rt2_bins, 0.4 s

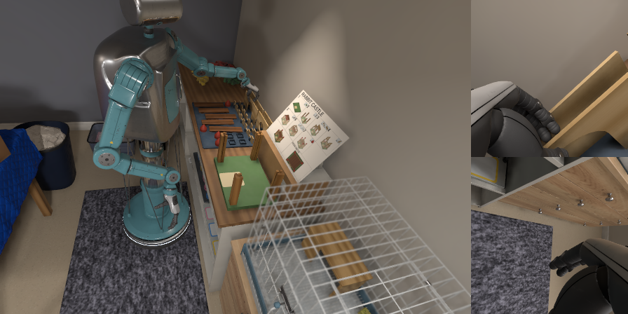R 156 -361 732, -53 -18 -83, 74 -57 -35, 96, tips 15 -12 123, 21 106 124, 4 106 125. L 557 565 932, 7 2 -100, -95 -29 -7, 19, tips 15 -29 124, 21 -64 125, 4 -64 125. Base. Camera 373 -1065 1774, 7 76 -65, 99 4 15

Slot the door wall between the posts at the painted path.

0 128 128 128 128 128 128 0 128 128 128 128 128 128 128 128 128 128 128 126 128 128 128 216 128 124 128 128 131 128 128 132 129 128 128 128
